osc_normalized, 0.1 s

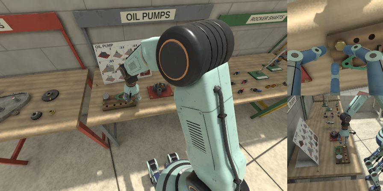R 467 157 63, 4 0 -100, 74 67 3, 38, tips 0 -27 146, 24 13 146, -23 13 146. Base. Camera 47 191 633, 59 -16 -79, -25 -97 0

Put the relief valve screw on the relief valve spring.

[-0.001, 0.020, -0.046, 0.002, 0.006, 0.003, 0.47, 0.000, 0.000, 0.000, 0.000, 0.000, 0.000, 0.000, 0.000, 0.000, 0.000, 0.000, 0.000]
